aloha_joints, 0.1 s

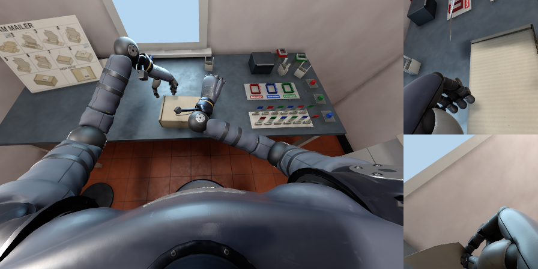R joints 26 16 -61 106 -61 -93 62, 554 -120 949, 66 -51 -56, 60 -9 79, 0, tips 15 43 124, 16 55 124, 7 44 68, -10 42 60, -21 41 55. L joints 47 18 -33 81 58 -93 -35, 570 106 896, -11 14 -98, -32 93 17, 57, tips 15 -11 124, 21 -83 125, 4 -83 125, -13 -83 122, -27 -85 109. Torso joints 708. Base. Camera 111 -7 1397, 42 -5 -90, -12 -99 0
[0.812, 0.314, -0.580, 1.409, 1.011, -1.615, -0.617, 0.59, 0.015, -0.011, 0.124, 0.021, -0.083, 0.125, 0.004, -0.083, 0.125, -0.013, -0.083, 0.122, -0.027, -0.085, 0.109, 0.458, 0.278, -1.073, 1.848, -1.069, -1.617, 1.081, 0.00, 0.015, 0.043, 0.124, 0.016, 0.055, 0.124, 0.007, 0.044, 0.068, -0.010, 0.042, 0.060, -0.021, 0.041, 0.055, 0.708, 0.000, 0.000, 0.000]

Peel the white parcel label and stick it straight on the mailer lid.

[0.812, 0.315, -0.579, 1.409, 1.012, -1.615, -0.617, 0.60, 0.015, -0.011, 0.124, 0.021, -0.083, 0.125, 0.004, -0.083, 0.125, -0.013, -0.083, 0.122, -0.027, -0.085, 0.109, 0.445, 0.172, -1.124, 1.801, -1.154, -1.670, 1.063, 0.00, 0.015, 0.045, 0.123, 0.017, 0.053, 0.124, 0.007, 0.043, 0.068, -0.010, 0.042, 0.060, -0.021, 0.041, 0.055, 0.708, 0.000, 0.000, 0.000]
